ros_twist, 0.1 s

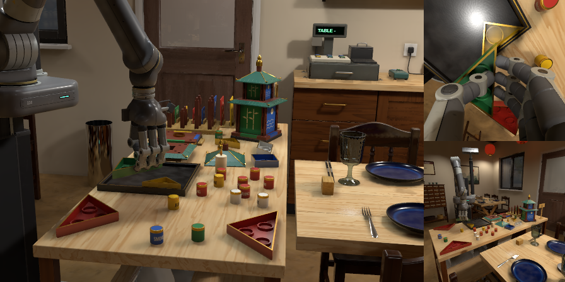R 508 68 101, 0 0 -100, 97 -26 0, 0, tips 0 -11 175, 30 9 177, 0 9 177, -30 9 178. Base. Camera 1417 -949 515, -54 80 -25, 83 56 2

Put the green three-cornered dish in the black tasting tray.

twist: {linear: {x: -0.106, y: 0.042, z: 0.001}, angular: {x: -0.03, y: 0.01, z: 1.34}}
gripper: {position: 0.000}
thumb: {thumb_x: 0.000, thumb_y: 0.000, thumb_z: 0.000}
index: {index_x: 0.000, index_y: 0.000, index_z: 0.000}
middle: {middle_x: 0.000, middle_y: 0.000, middle_z: 0.000}
ring: {ring_x: 0.000, ring_y: 0.000, ring_z: 0.000}
cmd_vel: {linear: {x: 0.000, y: 0.000}, angular: {z: 0.00}}
